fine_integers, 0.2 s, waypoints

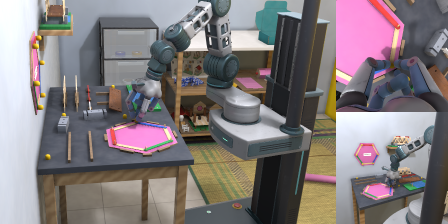R 455 -101 820, 29 -10 -95, -23 -97 3, 19, tips 0 -18 158, 20 0 158, 0 20 157, 24 0 98. Camera 903 1321 1442, -34 -86 -38, -93 35 4
45547,-10108,81964,30171,-3411,4731,1915,0,-1828,15790,2014,0,15753,0,1987,15725,2352,0,9833

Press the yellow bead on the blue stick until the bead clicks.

44624,-9854,82129,30197,-3330,5393,1962,0,-1820,15791,2045,0,15750,0,2001,15721,2341,0,9833
